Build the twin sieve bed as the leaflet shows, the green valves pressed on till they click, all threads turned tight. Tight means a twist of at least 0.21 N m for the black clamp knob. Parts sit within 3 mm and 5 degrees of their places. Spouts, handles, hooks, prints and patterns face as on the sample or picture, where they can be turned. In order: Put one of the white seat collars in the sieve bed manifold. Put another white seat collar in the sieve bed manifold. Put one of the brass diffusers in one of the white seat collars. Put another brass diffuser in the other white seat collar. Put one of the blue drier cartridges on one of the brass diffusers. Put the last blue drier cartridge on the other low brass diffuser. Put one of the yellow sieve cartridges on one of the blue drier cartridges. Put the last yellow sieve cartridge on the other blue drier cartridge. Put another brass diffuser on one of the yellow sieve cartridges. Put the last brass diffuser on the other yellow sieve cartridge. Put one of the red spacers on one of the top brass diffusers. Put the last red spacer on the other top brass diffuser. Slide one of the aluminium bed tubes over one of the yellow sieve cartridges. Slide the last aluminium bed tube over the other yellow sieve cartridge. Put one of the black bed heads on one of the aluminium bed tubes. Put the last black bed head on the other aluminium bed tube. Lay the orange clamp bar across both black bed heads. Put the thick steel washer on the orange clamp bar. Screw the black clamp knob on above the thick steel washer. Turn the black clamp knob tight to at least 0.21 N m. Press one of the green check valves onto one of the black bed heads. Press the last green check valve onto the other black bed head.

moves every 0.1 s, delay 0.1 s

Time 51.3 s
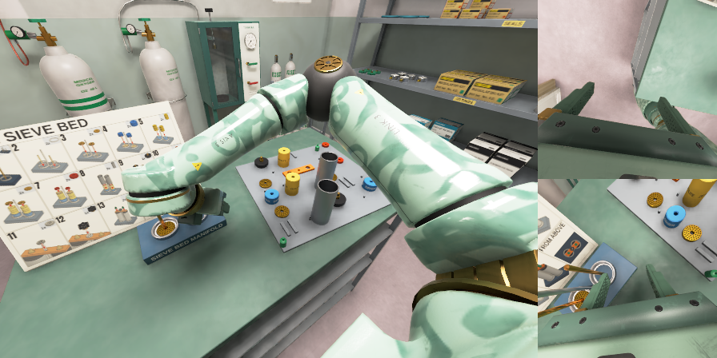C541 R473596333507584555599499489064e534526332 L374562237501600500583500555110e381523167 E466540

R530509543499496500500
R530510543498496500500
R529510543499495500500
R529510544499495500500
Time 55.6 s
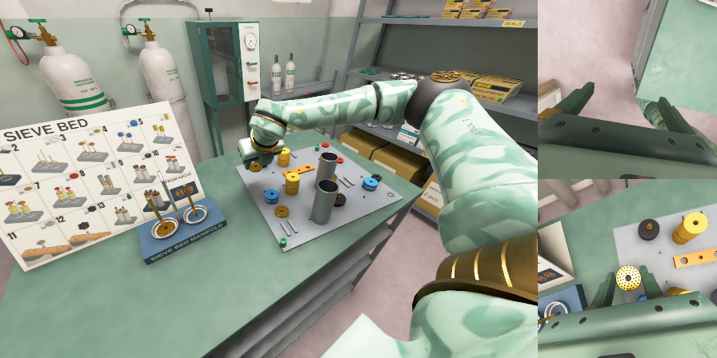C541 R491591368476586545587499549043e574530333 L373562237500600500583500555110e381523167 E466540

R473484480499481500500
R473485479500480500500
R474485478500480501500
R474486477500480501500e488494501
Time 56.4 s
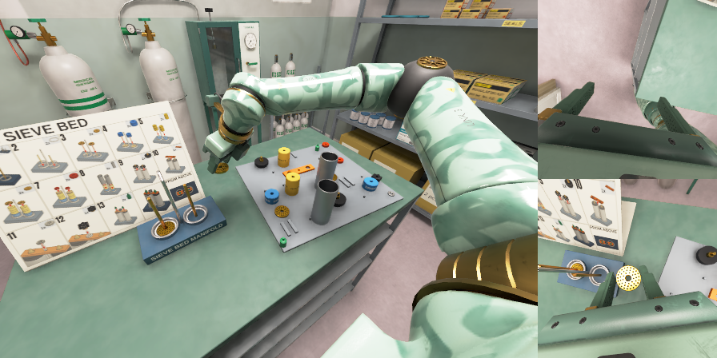C541 R468580351456586524547500588043e564526334 L374562237500600500583500555110e381523167 E466540

R475491474499481501500e482498501
R475491475499481501500
R478493477500482500500
R481495479500484500500
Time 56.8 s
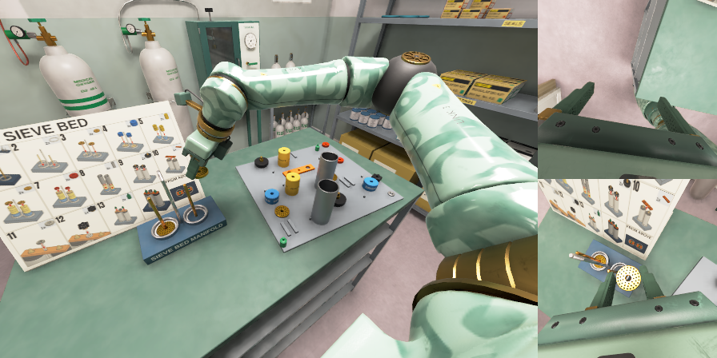C541 R457576341450586510521501598043e556525334 L374562237500600500583500555110e381523167 E466540

R487498485500489501500
R493501491500494501500
R497502496500497500500
hold
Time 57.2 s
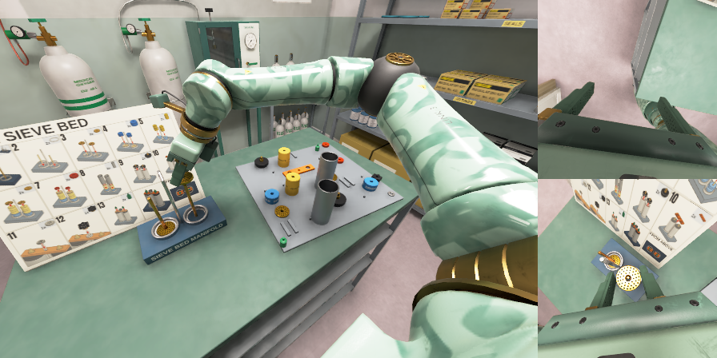C541 R452576335449586503507501600043e552525334 L374562237500600500583500555110e381523167 E466540

hold
hold
R502503499
R502507499
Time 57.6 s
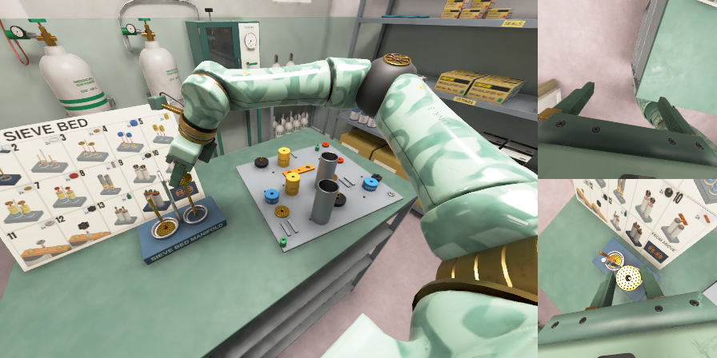C541 R452577335449586503506501600043e552526334 L374562237500600500583500555110e381523167 E466540

R501509500
R501510500
R501513500
R501519499
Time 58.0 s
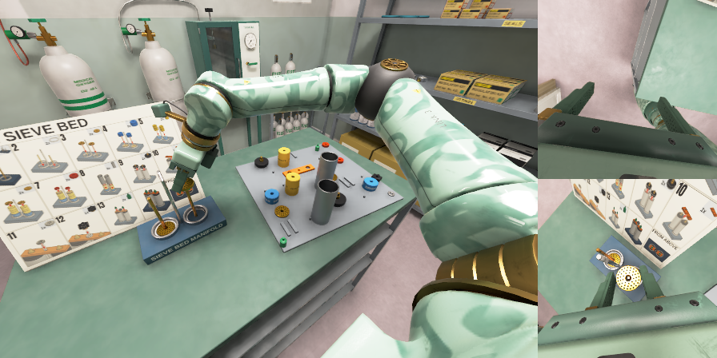C541 R453581335449586503507501600043e552528335 L374562237500600500583500555110e381523167 E466540

R500526500
R500532500
R501534499
R501533499
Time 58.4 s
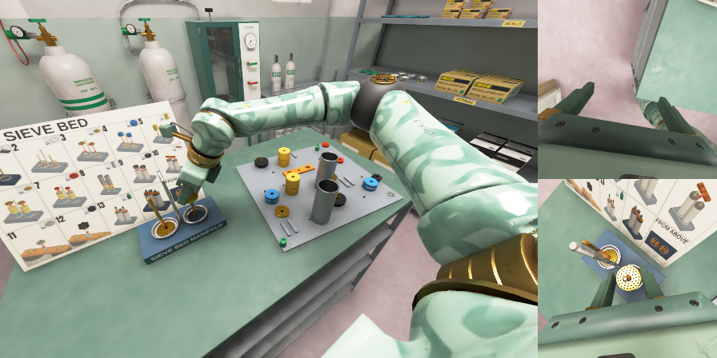C541 R453594335450586502507501600043e551535336 L374562237500600500583500555110e381523167 E466540

R501530499
R500525499
R501517499
R501510500
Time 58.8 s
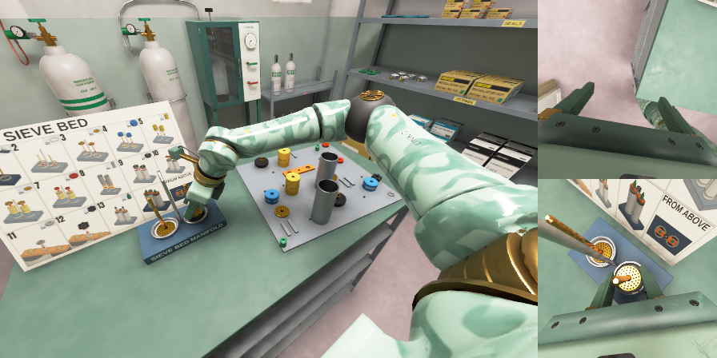C541 R453604335449586503506501600043e551540336 L374562237500600500583500555110e381523167 E466540

R501505500
hold
R500499499
hold
R500499499500500500511
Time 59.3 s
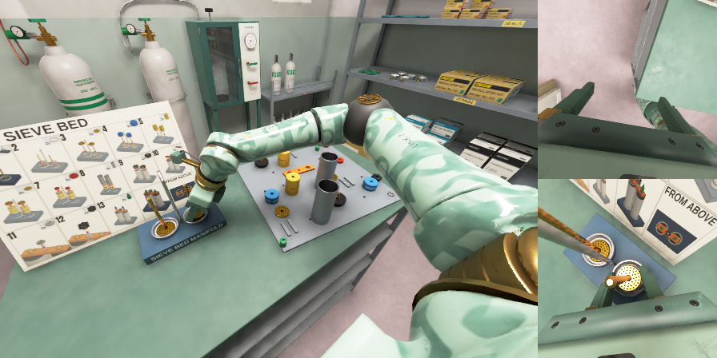C541 R453606335449586503507501600043e551541336 L374562237500600500583500555110e381523167 E466540

hold
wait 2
R501499500
R504495501
R508490502500499501500
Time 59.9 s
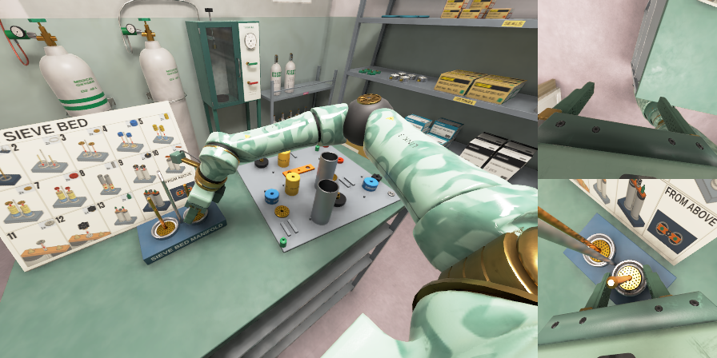C541 R453606335449586502506501600054e551541336 L374562237500600500583500555110e381523167 E466540

R520485504500498501500e522490500
R534482507500498500500e535487498
R544478510500497500500
R549477511500496501500
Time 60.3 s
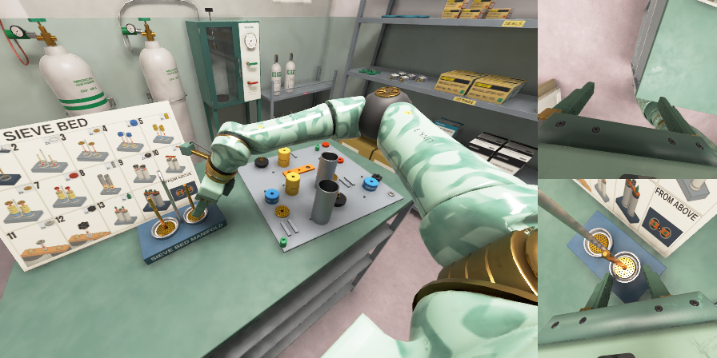C541 R463600337449586502504501600054e564537335 L373562237501600500583500555110e381523167 E466540

R551478512500496501500
R552479514500496501510
R552480514500495501500
R552480514499495501500
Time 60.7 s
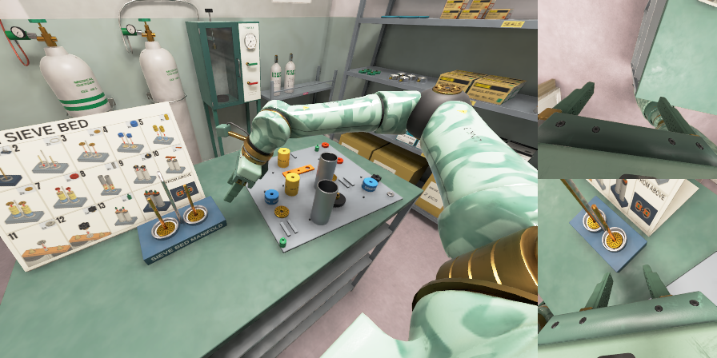C541 R484591342447585499499500600064e586536329 L373562237501600500583500555110e381524167 E466540

R552481515499495500500
R553482516500495500500
R553484516500495501500
R553484516500495501500
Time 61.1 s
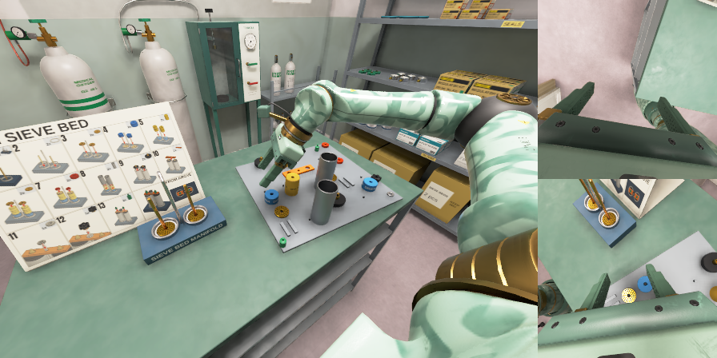C541 R505583348446584495491501600064e602538319 L373562237501600500583500555110e381524167 E466540

R553485516499495500500
R553486517499495500500
R554488517500495501500
R555491516500494501500
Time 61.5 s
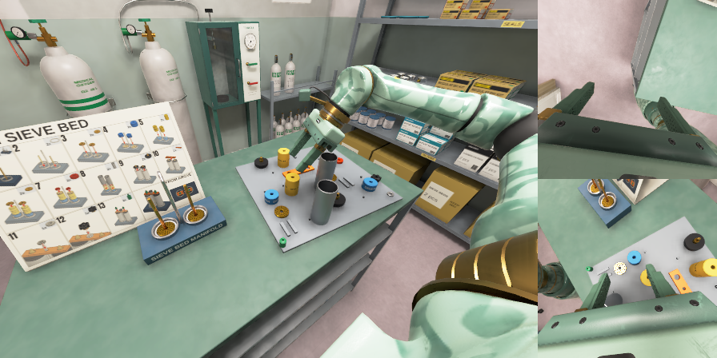C541 R527577355445583491485501599064e611541311 L373562237501600500583500555110e381524167 E466540

R556496516500494501500
R555502515499494500500
R554509514499495500500
R553515513500495501500
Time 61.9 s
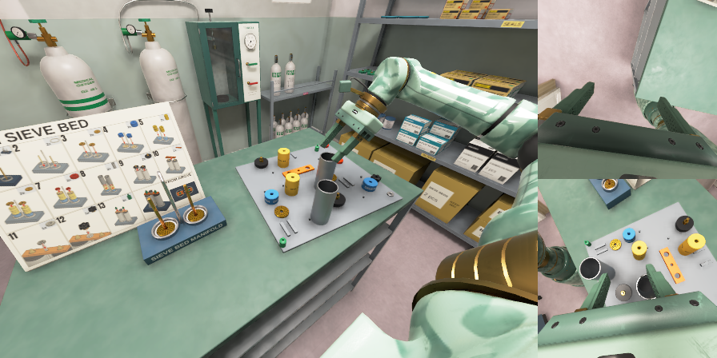C541 R553577361445582485476501597064e616543306 L373562237501600500583500555110e381524167 E466540

R552523512500494501500
R549530510499494500500
R545535508499495500500
R542537507500495500500
